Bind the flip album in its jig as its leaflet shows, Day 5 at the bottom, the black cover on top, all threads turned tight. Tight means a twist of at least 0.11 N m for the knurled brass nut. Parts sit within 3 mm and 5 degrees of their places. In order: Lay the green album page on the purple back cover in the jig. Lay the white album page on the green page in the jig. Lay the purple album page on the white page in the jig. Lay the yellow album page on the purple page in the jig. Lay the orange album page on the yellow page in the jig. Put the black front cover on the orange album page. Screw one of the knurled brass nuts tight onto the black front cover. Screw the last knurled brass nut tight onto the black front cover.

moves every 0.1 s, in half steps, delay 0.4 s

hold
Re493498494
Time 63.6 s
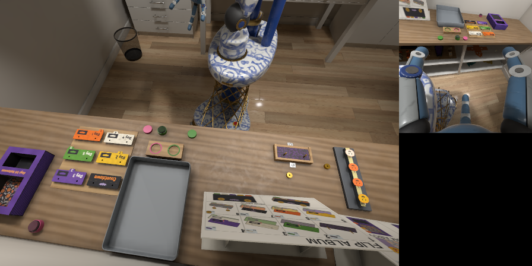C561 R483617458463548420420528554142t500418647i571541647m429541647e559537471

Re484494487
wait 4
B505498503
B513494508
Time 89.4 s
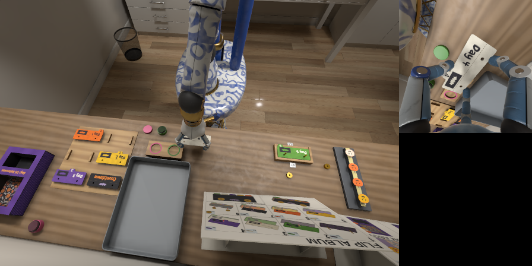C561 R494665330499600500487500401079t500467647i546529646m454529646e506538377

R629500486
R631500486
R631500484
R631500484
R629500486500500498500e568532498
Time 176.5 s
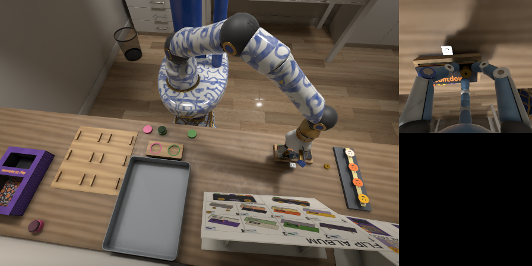C561 R584674320500600500425500566028t500477646i519511646m481510646e522571355

Rt500505500i495497500m505498500
Rt500502498i496498498m504498498
R500502500t500505496i492496495m508496495
Rt500507496i491495494m509495494
Rm508496495
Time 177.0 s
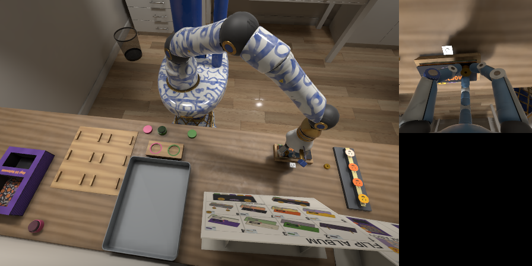C561 R584672320500600500425500566018t500484648i515509648m485508647e521570355

Rm508496496
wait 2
R500498500500502500500
R500498500500504500500
R498500500500510500500
R498500500500516500500
R500498500500522500500
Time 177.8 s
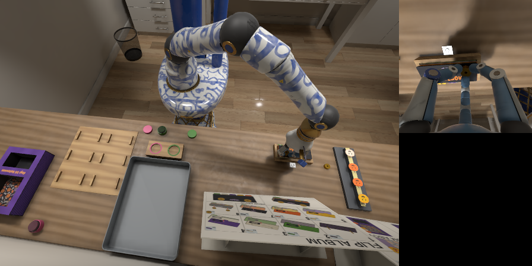C561 R584672320500600500425500566016t500485646i515508646m486508646e521571355

R500498500500528500500e498502496
R500500500500534500500
R498500500500540500500
R498500500500546500500e498500498
R500500500500550500500
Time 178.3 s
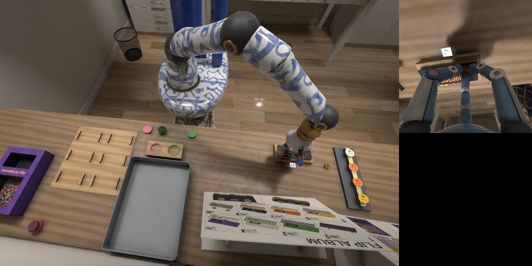C561 R584672320500600500433500574016t500484646i515508646m486508646e522570355

R500498500500556500500e498500498
R500498502500560500500
R498500500500564500500e498500498
R498500500500570500500
R498500500500574500500e498500498
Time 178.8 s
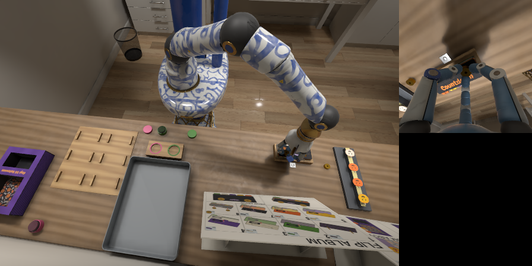C561 R584673320500600500470500595016t500485646i515508646m486508646e522571355

R500498500498578500500e498500498
R500500500500582500500
R500500500500584498500e500500500
R500498502500586498500e496498498
R500498500500590500500e498500498
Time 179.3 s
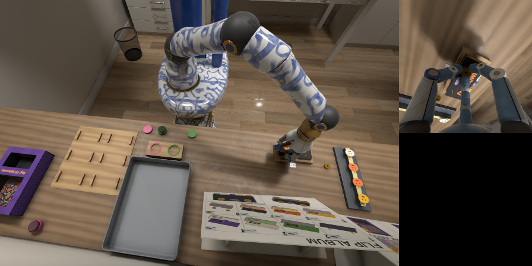C561 R584673320500600500525500597016t500485646i515508646m486508646e522570355

R500500500500594500500e500502500
R500500500500594500500e500500500
R500498500500596500500e500500500
R500500500500598500500e500500500
R500500500498598500500e500500500
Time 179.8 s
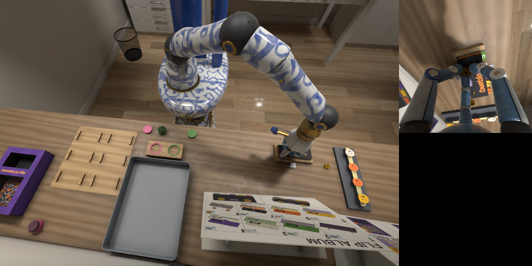C561 R584672320500600500585500552016t500485646i515508646m486508646e521570355

R500498502498598500500e500500500
R500500500500598498500i490497496m507495497e500500500
R500500500500598498500e500500500
R500500500500600500500e500500500
R500500500500598500500e500500500
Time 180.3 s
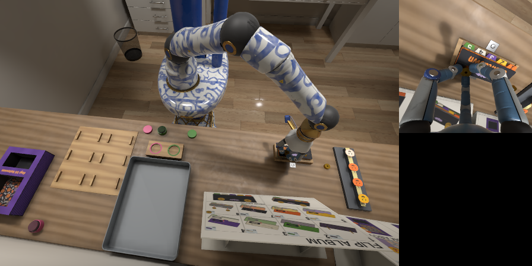C561 R584673320500600500591500460016t500485646i515508646m486508646e522571355

R500500500498596500500e500500500
R500500500498594500500e498500500
R500500500500592498500e500500500
R500500500500590498500e500498502
R500500500500586500500e500500500
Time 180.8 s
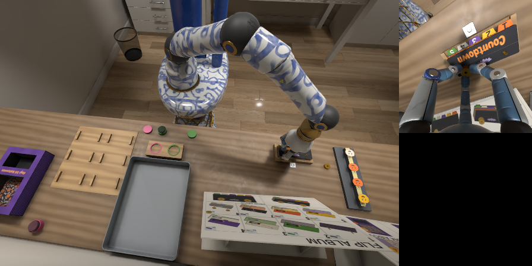C561 R584673320500600500526500403016t500485646i514509646m486508646e522571355

R500500500498582500500e500500500
R498500498498580500500e500500500
R498498500500578500500i491495496m508496496e500500500
R500500500500572500500e500500500
R500500500500568500500
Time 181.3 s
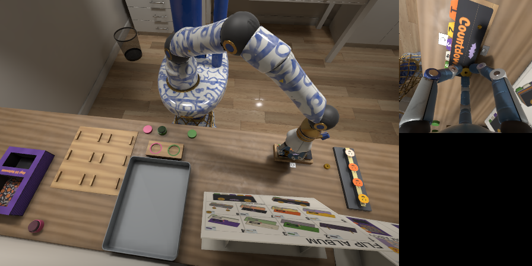C561 R584673320500600500454500411016t500485646i514509646m486508647e522571355

R500500500498564500500e500500500
R500500498498558500500
R498500498500552498500e498500498
R498500500500548498500
R498500500500544500500e498500498
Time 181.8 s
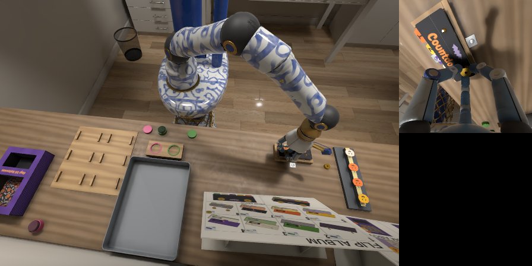C561 R584673320500600500409500459016t500485646i515508647m486508646e522571355

R500500500500538500500
R500500498500530500500
R500498500500524500500e500500500
R500500500500520500500
R500500500500514500500
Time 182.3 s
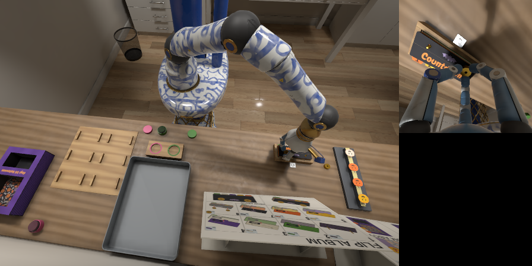C561 R584673320500600500400500509016t500485646i515508647m486508646e522570355

hold
R500500500500502500500
hold
hold
Rt500503499i495498498m504498498
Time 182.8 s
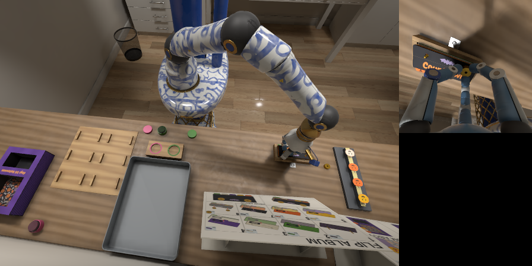C561 R584673320500600500404500527016t500485646i515508647m486508646e522570356

R498498500t500499500i499500500m501500500
Ri501500500m499500500
Rt500499500i501501500m499501500
Rt500498500i502501500m498501500
Rt500497500i502502500m498502500
Rt500495500i504503500m496503500
hold
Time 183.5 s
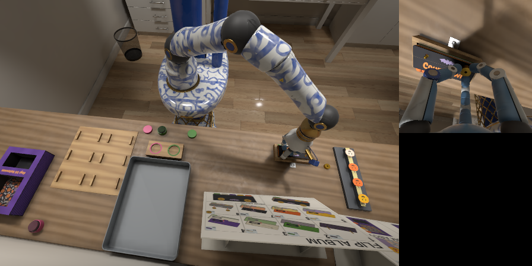C561 R584673320500600500404500528020t500482647i516509647m484509647e522570356

Rm497501500
hold
hold
R500498500e507498507
hold
hold
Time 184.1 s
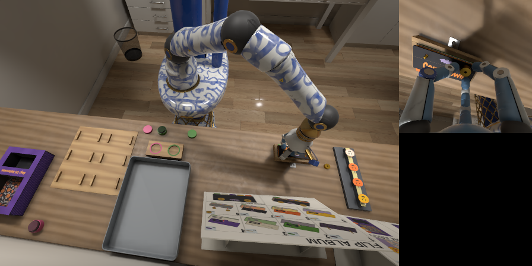C561 R584673320500600500404500528030t500477647i520512647m480511647e522570356

hold
hold
R500500500500498500500
R500500500500492500500
R500500500500486500500
R500500500500480500500
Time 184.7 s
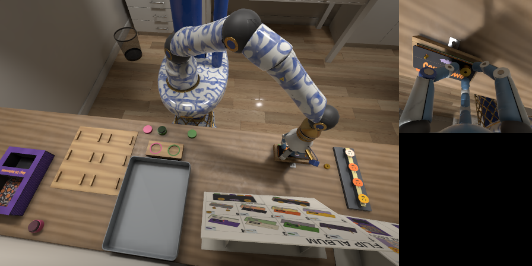C561 R584672320500600500404500528030t500477647i520512647m480511647e523570357

R500498500500476500500e502500504
R498498500500470500500
R500498500500464500500
R500500500500458500500e502500502
R500500498500452500500
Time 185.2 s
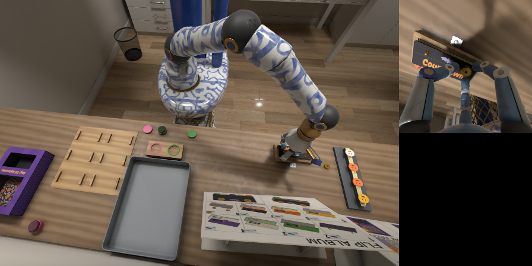C561 R584672320500600500401500516030t500477647i520512647m480511647e523570356

R500500500500446500500e502498502
R498500500500442500500
R500500500500438500500e500498502
R500500500500434500500
R500498500500428500500e502500502
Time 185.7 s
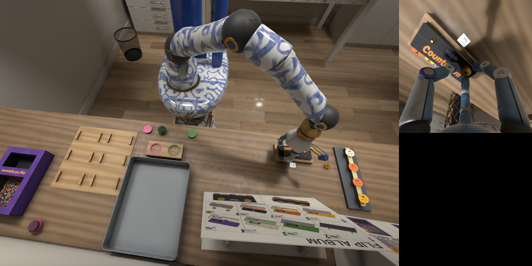C561 R584672320500600500403500474030t500477647i520512647m480511647e523570357

R498500500500424502500
R500500500500420502500e502502500
R500500500502418500500e502500500
R500498500502414500500
R500498500500412500500e498500500
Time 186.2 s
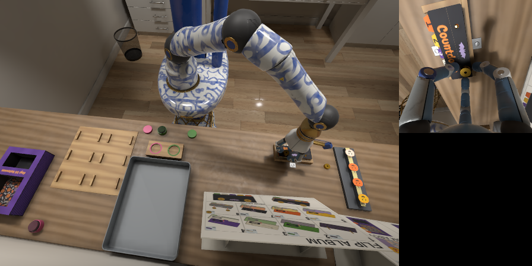C561 R584672320500600500431500427030t500477647i520512647m480511647e523570357

R498500500500410500500e502500504
R500500502500406500500e502500504
R500500500500404500500e500500498
R500500500500402502500e500502498
R500498500500402502500e500502498
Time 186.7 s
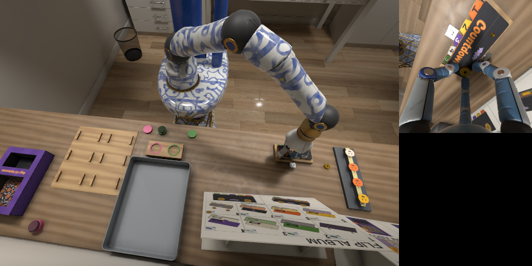C561 R584672320500600500510500400030t500477647i520512647m480511647e523570357

R500498500502402500500e500500500
R500500500502402500500e500500500
R500500500500402500500e500500500
R500500500500400502500e500500500
R498498500500402502500e500500500
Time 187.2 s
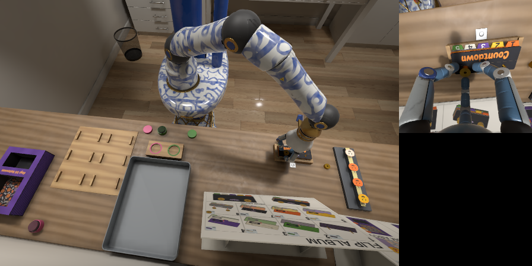C561 R584672320500600500583500445030t500477647i520512647m480511647e522570356

R500500500500404500500e500500500
R500500500500406500500e500500500
R500500500500406500500e500500500
R500500500500408502500e500502498
R498498500500412502500e500500498
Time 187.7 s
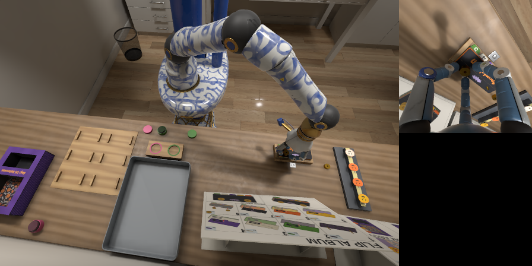C561 R584672320500600500596500529030t500477647i520512647m480511647e522570356

R500498500502416500500e500500500
R500500500502418500500e500500500
R500500500500422500500e500500500
R500500500500426500500e500500500
R500500500500430500500
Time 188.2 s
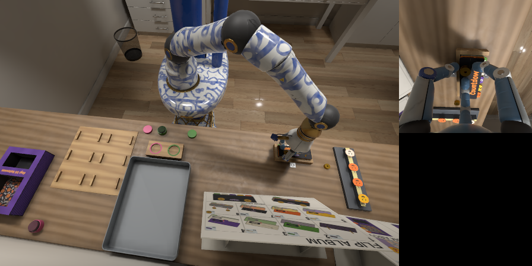C561 R584672320500600500551500586030t500477647i520512647m480511647e522570356

R500500500500434500500e500500500
R498498500500438500500
R500498502500444500500e502498504
R498500500500450500500
R500500500500454500500e502500502
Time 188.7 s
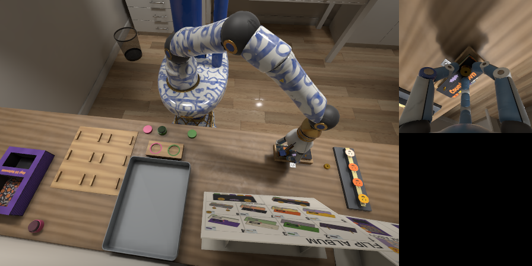C561 R584673320500600500479500598030t500477647i520512647m480511647e522570356

R500500500500460500500
R500498500500466500500
R500498500500470500500e500498502
R500500500500476500500
R500500500500484500500
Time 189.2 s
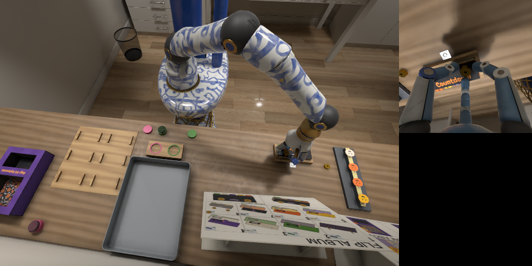C561 R584672320500600500439500579030t500477647i520512647m480511647e522570356

R498500500500490500500
R498498500500494500500
hold
hold
R500500500
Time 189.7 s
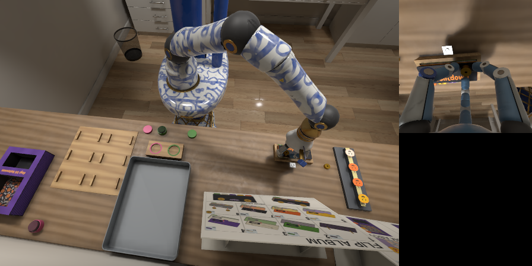C561 R584672320500600500425500566030t500477647i520512647m480511647e522570355

hold
Rt500506500i495497500m505498500
R500502498
Rt500506500i495497500m505498500
Rt500506500i494497500m505497500
Rt500506500i494497500m505497500
Rt500502499i497498498m503498499
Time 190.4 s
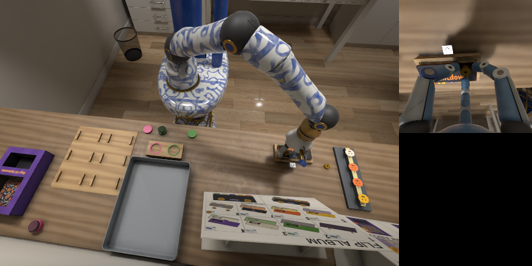C561 R584672320500600500424500565023t500481647i518510647m483510647e522570355

Rt500505497i493496496m507496496
R500502500t500507496i490494494m509494494e495504492
Rt500507496i491495495e495504490
R500500500
Rm508495496
hold
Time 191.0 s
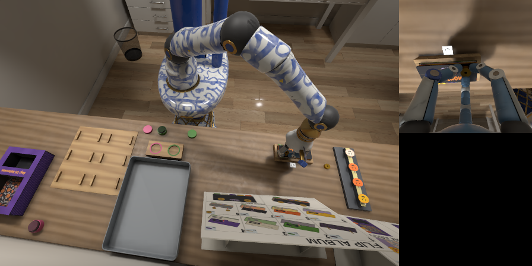C561 R584673320500600500424500565017t500484647i515509647m485509647e522570355

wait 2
R500500500500504500500
R500500500500508500500
R500500500500512500500
R500500500500518500500
R500500500500526500500e498502498
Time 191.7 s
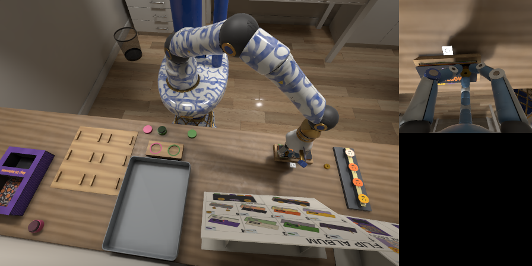C561 R584673320500600500424500565016t500485646i514508647m486509647e521571354

R500500500500532500500
R500500500500536500500
R500498500500540500500e500500500
R500500500500546500500
R500500500500552500500e498500498
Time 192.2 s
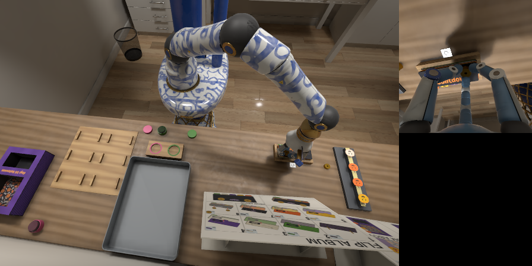C561 R584673320500600500438500579016t500485646i514508647m486509647e521571354

R500498500498558500500e498500498
R500500500498562500500
R500500500500566500500e500500500
R500500500500572500500i490497496m508494496e498502496
R500500500500576500500
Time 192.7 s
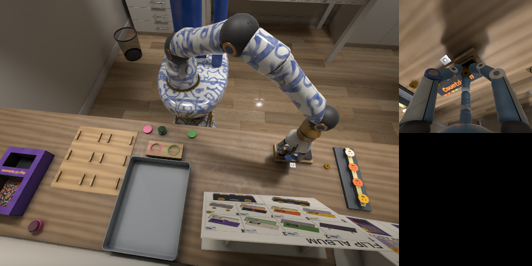C561 R584673320500600500472500596016t500485646i515508647m486509647e521571354

R500500500500578500500e500500502
R500500500500582498500e498500498
R500500500500586498500e498500498
R500500500498590500500e500500500
R500500500500592500500e502500500
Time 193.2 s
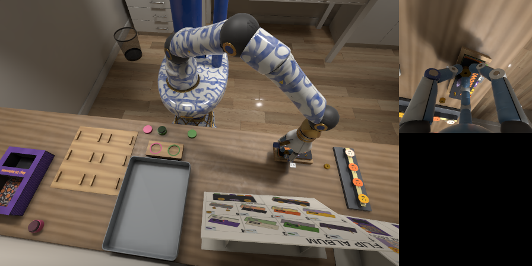C561 R584673320500600500542500591016t500485646i515508647m486509646e522571355

R500500500500594500500e502500500
R500500500500596500500e500500500
R500500500500596500500e500502500
R500500498500598500500e500502500
R500500498498598500500e500500500
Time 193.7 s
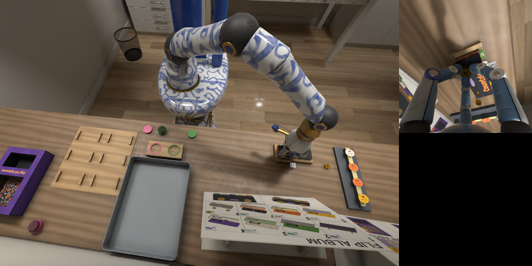C561 R584673320500600500595500532016t500485646i514508647m486509646e521571355

R500500500498598500500e500498500
R500500500500600498500e500500500
R500500498500600498500e500500502
R500500498500598500500e500500502
R500500500500596500500e500500500
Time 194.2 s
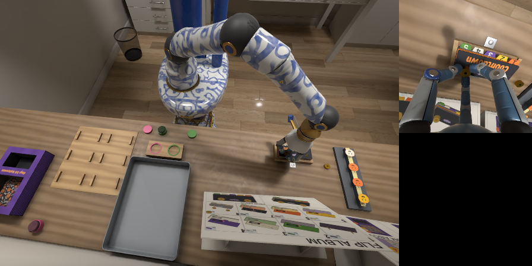C561 R584673320500600500585500447016t500485646i514508647m486509647e522571355

R500500500498594500500e500500500
R500500500498594500500e500500500
R498500500500592500500e500500500
R498500498500588498500i491496496e500498502
R498500498500586498500e500498502
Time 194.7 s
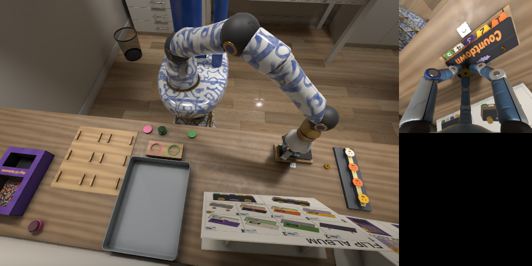C561 R584673320500600500521500402016t500485646i514508647m486508647e522571355

R500500500498582500500e500500500
R500500500498578500500
R500500500500576500500e500500500
R500500500500572500500e498500498
R498500498500566500500
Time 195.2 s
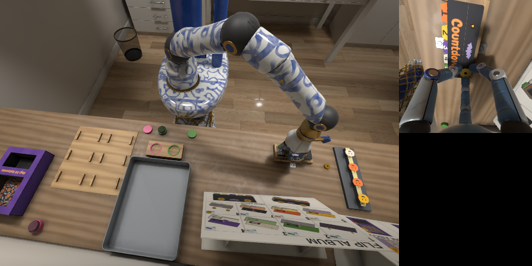C561 R584673320500600500444500417016t500484646i514508647m486508646e522571355

R500500500500562500500e500500502
R500500500500558500500e498502498
R500500500500552500500
R500498500498546500500e498498500
R500498500498540500500
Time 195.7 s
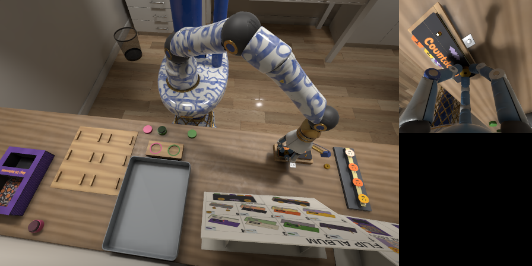C561 R584673320500600500404500473016t500485646i514508647m485508647e522571355

R498500500500534500500
R500500500500530500500e498500500
R500500500500524500500
R500500500500518500500
R500500500500512500500
